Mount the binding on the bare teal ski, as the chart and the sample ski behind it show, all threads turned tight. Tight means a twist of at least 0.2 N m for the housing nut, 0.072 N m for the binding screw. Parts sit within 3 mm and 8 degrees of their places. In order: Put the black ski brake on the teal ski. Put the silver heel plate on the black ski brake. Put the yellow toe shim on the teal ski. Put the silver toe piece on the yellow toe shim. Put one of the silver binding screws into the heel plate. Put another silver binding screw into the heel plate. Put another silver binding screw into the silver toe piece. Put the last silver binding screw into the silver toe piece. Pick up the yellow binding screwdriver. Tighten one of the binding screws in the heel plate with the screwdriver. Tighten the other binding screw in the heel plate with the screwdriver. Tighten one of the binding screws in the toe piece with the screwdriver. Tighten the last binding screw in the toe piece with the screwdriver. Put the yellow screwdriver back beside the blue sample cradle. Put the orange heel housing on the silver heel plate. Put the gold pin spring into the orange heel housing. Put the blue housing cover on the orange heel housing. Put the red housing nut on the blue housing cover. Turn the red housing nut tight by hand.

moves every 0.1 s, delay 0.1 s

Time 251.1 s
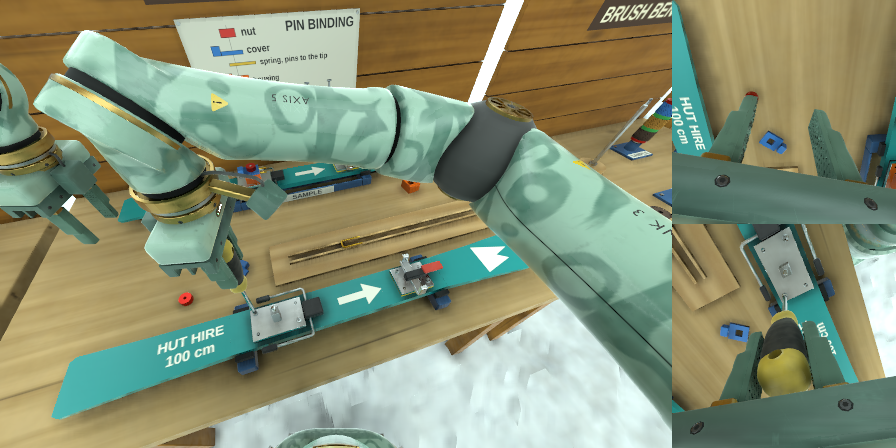C548 R466574296502600500510500401033e535533304 L405579321500600500499500600046e368540259 E500549

R499496500500453502500
R500498500500443501500
R500499500500442500500
R499499501500442500500
R499499501500442500500e501491499
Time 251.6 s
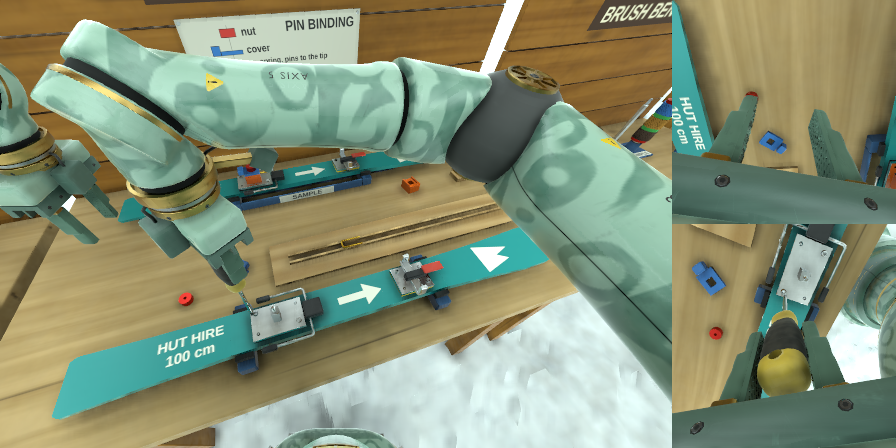C548 R465573297500600500594500467033e537525304 L405579321500600500499500600046e368540259 E500549

R500499500500442500500
R500499500500441501500
R499499499500441501500
R499499499500442500500
R499499499500442500500
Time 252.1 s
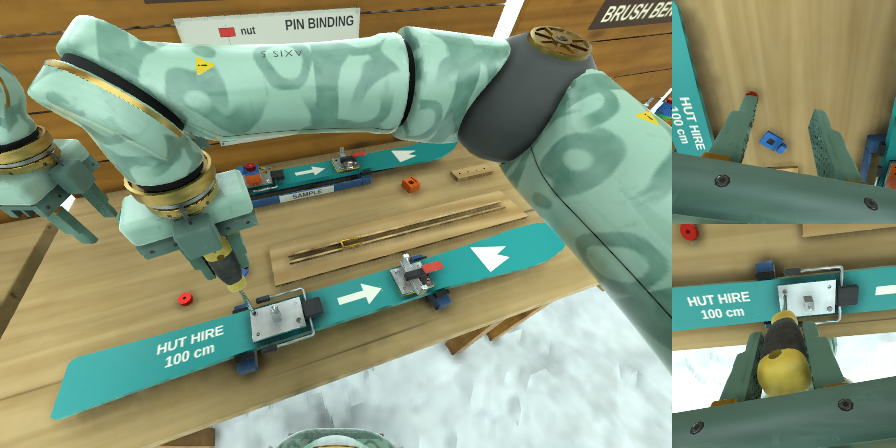C548 R465572296500600500571500570033e537519303 L405579320500600500499500600046e368540259 E500549

R500499499500442500500
R500500499500441500500e500494498
R500499498500441501500
R500499498499442500500
R501500499500442500500
